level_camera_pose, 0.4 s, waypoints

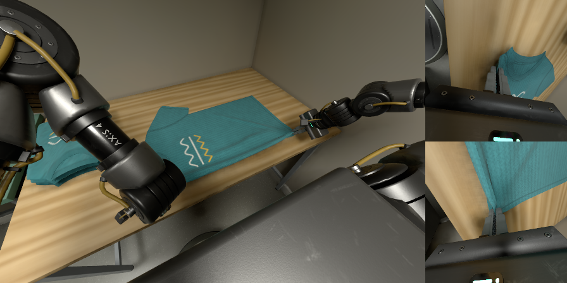R 385 498 470, -21 88 42, -39 -47 79, 4. L -180 499 192, -21 88 42, -38 -47 79, 4. Base. Head -25 51. Camera 1332, 0 77 63, 100 0 0
R596625367479588542461453579004 L455625298479588542462453579004 B500500500 E500500

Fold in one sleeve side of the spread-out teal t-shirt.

R597626366479588543462452579000 L456626296479588543462452579004
